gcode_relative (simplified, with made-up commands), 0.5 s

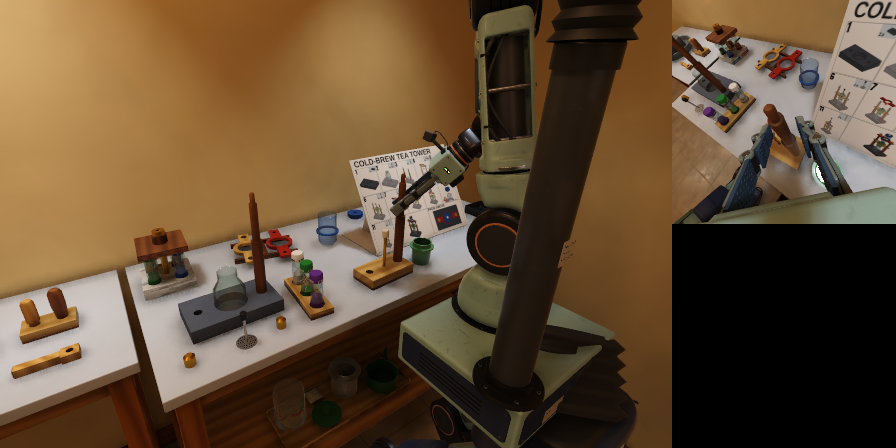R 396 -109 937, 52 46 -72, 66 -75 0, 42. Base. Camera -260 537 1278, 76 -51 -40, -56 -83 -1

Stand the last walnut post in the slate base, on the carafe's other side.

G91 G1 X0.2 Y0.3 Z-0.4 A0.0 B0.0 C0.0 S0.0
